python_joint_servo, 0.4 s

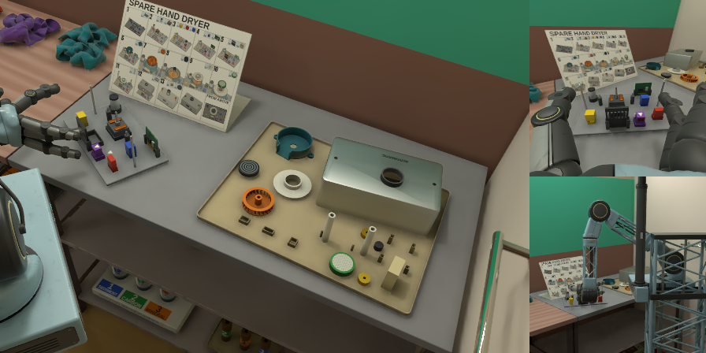R joints -87 52 13 126 -92 94 -89, 258 511 988, 99 12 -10, 11 -99 -7, 147, tips 0 -86 176, 30 125 157, 0 84 179, -30 124 157. Torso joints 551. Base. Camera 196 -561 1823, 37 59 -72, 89 -44 9
arm.servo_j([-1.521, 0.900, 0.228, 2.199, -1.600, 1.642, -1.558])
arm.gripper.move(0.147)
arm.move_thumb(0.000, -0.086, 0.176)
arm.move_index(0.030, 0.125, 0.157)
arm.move_middle(0.000, 0.084, 0.179)
arm.move_ring(-0.030, 0.124, 0.157)
torso.move(0.551)
base.move(0.000, 0.000, 0.000)

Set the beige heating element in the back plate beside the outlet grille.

arm.servo_j([-1.401, 0.672, 0.300, 2.253, -1.510, 1.468, -1.547])
arm.gripper.move(0.119)
arm.move_thumb(0.000, -0.073, 0.176)
arm.move_index(0.030, 0.125, 0.156)
arm.move_middle(0.000, 0.067, 0.177)
